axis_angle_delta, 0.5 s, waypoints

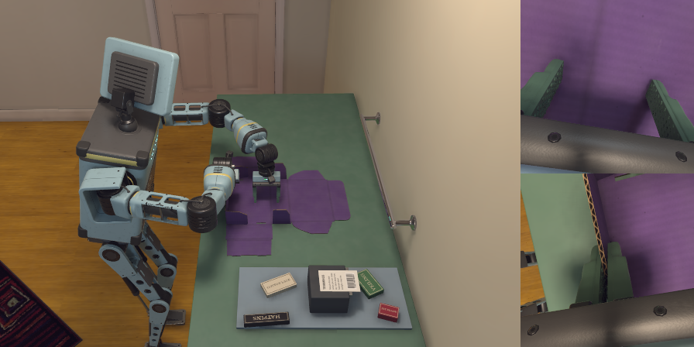R 388 51 56, 2 49 -87, 100 0 2, 4. L 552 0 17, 0 -23 -97, -100 0 0, 83. Base. Camera 543 -1541 1435, -1 77 -64, 100 0 -1

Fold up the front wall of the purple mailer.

right position: 0.0 -0.2 -1.5; rotation: -0.62 0.60 -0.50 1.9; gripper: 0.0
left position: 0.1 1.0 1.9; rotation: 0.93 0.37 -0.07 1.1; gripper: 8.4
base: 0.0 0.0 0.0
